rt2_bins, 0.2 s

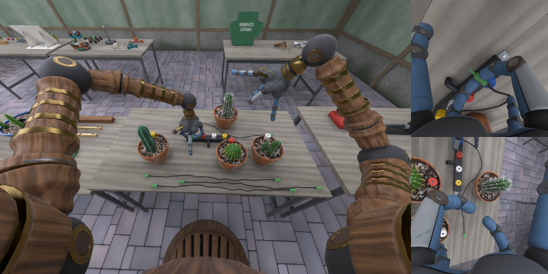R 681 -201 357, 37 41 -83, 80 -59 6, 25, tips 0 -22 163, 144 0 159, 0 22 163, -144 0 159. L 665 103 57, 0 0 -100, 0 100 0, 8, tips 0 13 161, 116 0 177, 0 -14 161, -117 0 177. Base. Camera 114 1 746, 63 2 -77, 3 -100 0

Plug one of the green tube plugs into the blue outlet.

0 128 128 128 128 128 128 221 128 128 128 128 128 128 128 128 128 128 128 128 128 128 122 128 128 128 255 128 128 128 128 128 128 128 128 128 128 128 128 128 128 128
